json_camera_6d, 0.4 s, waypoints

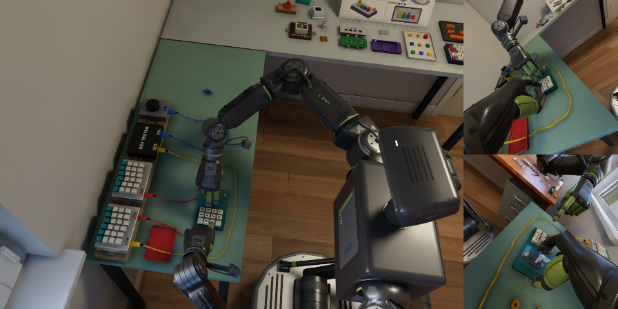R -56 124 1234, -3 57 82, -13 81 -57, 56, tips 15 11 124, 24 82 125, 6 83 125, -10 40 66, -21 39 60. L -77 267 1103, -3 42 91, -9 90 -42, 0, tips 33 -78 94, 29 -110 121, 6 -40 64, -10 -38 59, -22 -38 55. Base. Camera 1140, 4 -55 -84
{"right": {"position": [-0.056, 0.124, 1.234], "rotation": [0.991, 0.122, -0.051, -0.129, 0.814, -0.567], "gripper": 0.056, "thumb": [0.015, 0.011, 0.124], "index": [0.024, 0.082, 0.125], "middle": [0.006, 0.083, 0.125], "ring": [-0.010, 0.040, 0.066], "little": [-0.021, 0.039, 0.060]}, "left": {"position": [-0.077, 0.267, 1.103], "rotation": [0.995, 0.095, -0.012, -0.091, 0.903, -0.419], "gripper": 0.000, "thumb": [0.033, -0.078, 0.094], "index": [0.029, -0.110, 0.121], "middle": [0.006, -0.040, 0.064], "ring": [-0.010, -0.038, 0.059], "little": [-0.022, -0.038, 0.055]}, "base": [0.000, 0.000, 0.000]}

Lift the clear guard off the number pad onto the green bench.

{"right": {"position": [-0.056, 0.124, 1.233], "rotation": [0.991, 0.123, -0.051, -0.130, 0.814, -0.567], "gripper": 0.047, "thumb": [0.015, 0.016, 0.124], "index": [0.024, 0.077, 0.125], "middle": [0.006, 0.078, 0.125], "ring": [-0.010, 0.040, 0.066], "little": [-0.021, 0.039, 0.059]}, "left": {"position": [-0.077, 0.266, 1.102], "rotation": [0.995, 0.095, -0.011, -0.091, 0.903, -0.419], "gripper": 0.000, "thumb": [0.033, -0.079, 0.094], "index": [0.029, -0.110, 0.121], "middle": [0.006, -0.040, 0.064], "ring": [-0.010, -0.038, 0.059], "little": [-0.022, -0.038, 0.054]}, "base": [0.000, 0.000, 0.000]}
